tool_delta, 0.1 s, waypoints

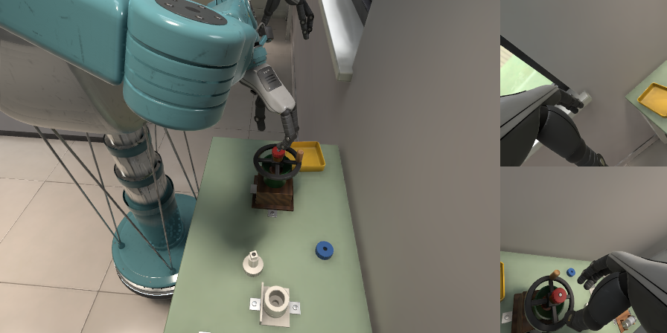R 53 382 437, -1 100 0, 65 0 -76, 48, tips 15 15 124, 24 78 126, 7 78 125. L 92 312 750, 0 100 0, -100 0 7, 96, tips 15 12 123, 21 -106 124, 4 -106 125. Base. Camera 1387, 2 74 67, 100 -2 0

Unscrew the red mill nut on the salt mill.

R510506504500500534495t500503500i500497500m500496500 L500500500500500500500 B500500500
